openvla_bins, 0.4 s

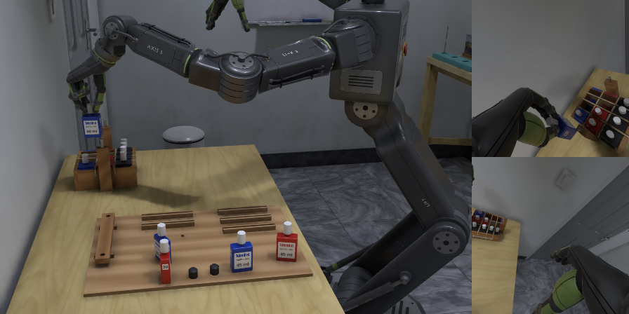R -23 -380 1557, 0 93 37, -93 -13 33, 96, tips 15 -12 123, 21 106 124, 4 106 125, -13 107 122, -28 104 102. L -357 -123 1314, -1 92 39, 97 11 -23, 7, tips 15 -35 124, 24 -56 125, 6 -58 125, -10 -42 56, -22 -42 51. Base. Camera 611, 0 -93 -37

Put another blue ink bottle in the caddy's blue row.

128 128 128 128 128 128 255 128 128 128 128 128 128 128 128 128 128 128 128 128 128 128 98 108 183 127 99 118 0 128 128 128 128 128 128 128 128 128 128 128 128 128 128 128 128 128 128
